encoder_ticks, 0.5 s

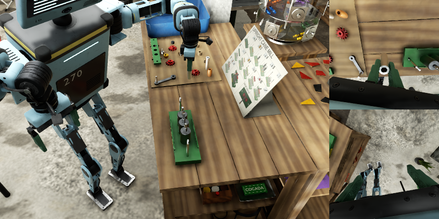R joints -1 136 32 110 132 -80 38, 408 -303 390, 0 0 -100, 0 -100 0, 110. L joints 104 78 -81 119 -89 94 71, 390 392 214, 0 0 -100, 50 -87 0, 21. Torso joints 467. Base. Camera 999 -503 1012, -47 53 -71, 78 63 -4
2031,3594,2418,3301,3545,1139,2477,110,3228,2933,1122,3405,1033,3117,2861,21,467,0,0,2048

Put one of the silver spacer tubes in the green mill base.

2034,3593,2418,3301,3546,1137,2477,110,3267,2716,1104,3374,1043,3134,3177,0,466,0,0,2048
